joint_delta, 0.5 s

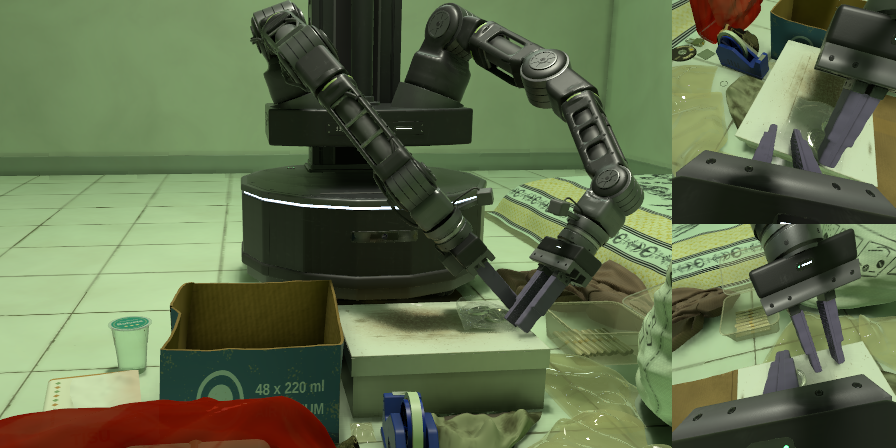R joints -1 97 17 47 8 36 83, 592 156 132, 1 67 -75, 100 -2 0, 0. L joints 31 94 33 36 -15 54 -108, 656 150 119, 14 -63 -76, -99 -13 -7, 25. Torso joints 42. Camera 1707 -281 511, -97 12 -21, 12 99 1

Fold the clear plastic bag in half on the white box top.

R510475503569502458492501 L500501499501499498499500
